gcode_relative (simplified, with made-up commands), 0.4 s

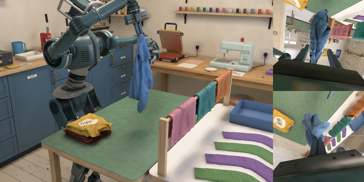R 514 -42 1316, 28 7 -96, 55 81 22, 4. L 462 120 1140, 32 -92 -24, 94 33 1, 61. Base. Camera 1316 -1307 1534, -52 79 -33, 84 55 0

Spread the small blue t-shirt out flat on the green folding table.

T1 G91 G1 X0.0 Y0.0 Z0.0 A0.0 B0.0 C0.0 S0.3
T2 G91 G1 X-8.5 Y-25.2 Z-7.0 A-2.6 B-0.8 C0.0 S60.4
